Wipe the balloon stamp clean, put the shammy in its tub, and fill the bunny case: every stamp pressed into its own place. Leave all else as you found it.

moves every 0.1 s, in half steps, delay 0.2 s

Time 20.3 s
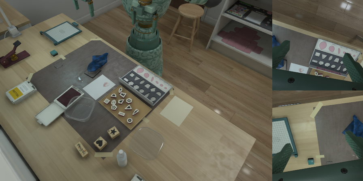C553 R431639492501600500581500441110e395586555 L513634451500600500580499440110e584591447

hold
B499503500
B497510500
R502498500 B495519501
L506500499 B493528501
B490536501
B488542501
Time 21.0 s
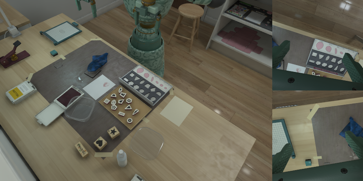C553 R436639490501600500581499441110e399586553 L518634449501600499580499440110e588591445

L502498502 B488545502
B488546502
B488546501
R500500502 B488543501
B489537501
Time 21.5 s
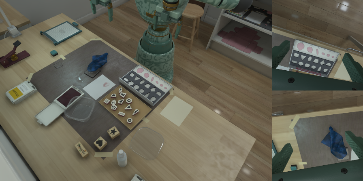C553 R459639480501600501581500441110e421586544 L542634440500600500580499440110e610591437

B491530501
B494523501
B497514501
hold
B502501500
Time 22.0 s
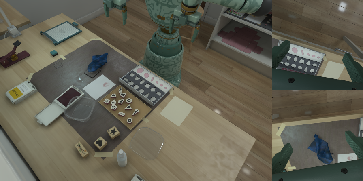C553 R477639474501600501581500442110e439586536 L559634434500600500580500441110e629591430

B504501500
B506503500
B508505501
B511507501
B513508501
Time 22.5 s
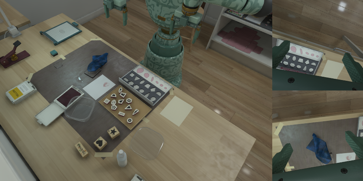C553 R477639471501600500581500442110e440586534 L559634431500600500581499441110e630591428

B515509501
B516510501
B518511501
B520512501
B521513501
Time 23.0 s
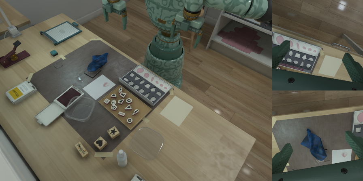C553 R476639462501600500581500442110e439586525 L559634422500600500581499441110e630591420

B522514502
B523515502
B524515502
B525515501
B526515502
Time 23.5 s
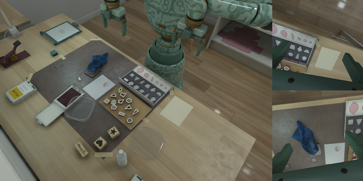C553 R476639447501600500582500442110e438586511 L559634408500600500581499442110e630591407

B526516502
B525516502
B525515501
B525515501
B525515502
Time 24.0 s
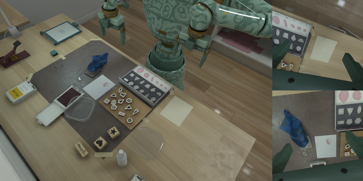C553 R475639429501600501582500443110e437586490 L558634390500600500582499442110e629591388

B524515502
B522514502
B521513501
B520512501
B518511501
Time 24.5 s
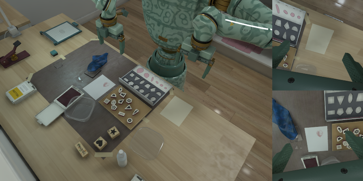C553 R475639414501600501583500444110e437586477 L558634376500600500582499443110e629591376

B516510501
B515509501
B513508501
B511507501
B509505501
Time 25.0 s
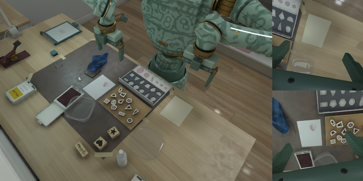C553 R475639403501600501583500444110e436586466 L558634366500600500582499443110e629591365

B507504501
B504502500
hold
hold
hold
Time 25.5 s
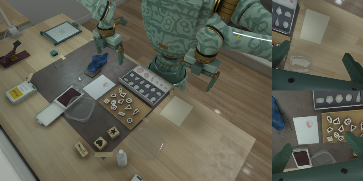C553 R474639399501600501583500444110e436586460 L558634361500600500582499443110e629591360

hold
hold
R502500502500502498500
R508506507500506492500
R517516513501512484500e491512514
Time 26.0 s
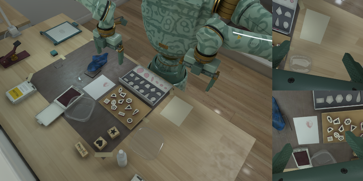C553 R474639399501600501583499444110e436586460 L558634361500600500582499443110e629591360

R527526521503522475500e485516526
R538530527507532464500e482526530
R549530531509542453500e480534539
R558524533515554444500e478540550
R564514534521564436500e477542558
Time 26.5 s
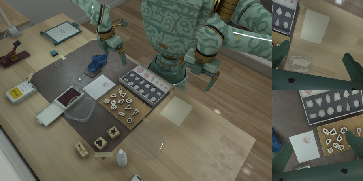C553 R483646405529596501563482425110e432593467 L558634361500600500582499443110e629591360

R566502531528574431500e479542566
R558488523538582427500e481542574
R546476513549588422500e485540577
R527470502558592418500e489536582
R505468493563594419500e493530583
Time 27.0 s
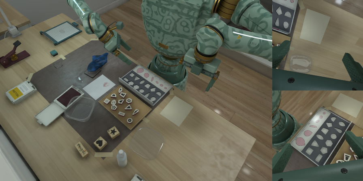C553 R498646411574566489495489401110e427601481 L558634362500600500582500443110e629591360

R481474486567592421500e497524582
R462486483568586422500e502518577
R448500486566578427500e505514571
R443512492562570434500e505508562
R442520496553562442500
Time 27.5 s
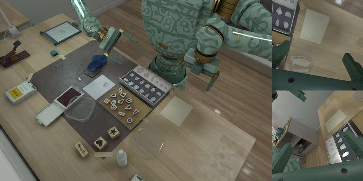C553 R494641408580526446445568451110e425608502 L558634362500600500582499443110e629591360

R447522501543552452500
R460520506533538464500
R473516506522526477500
R486510503512514489500
R496502501504504497500
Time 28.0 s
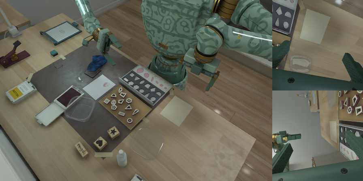C553 R480646408558523422474596509110e427609515 L558634362500600500582499443110e629591360

hold
hold
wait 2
R500498498500502498500
R496494493503506495500
R490490484506512489500
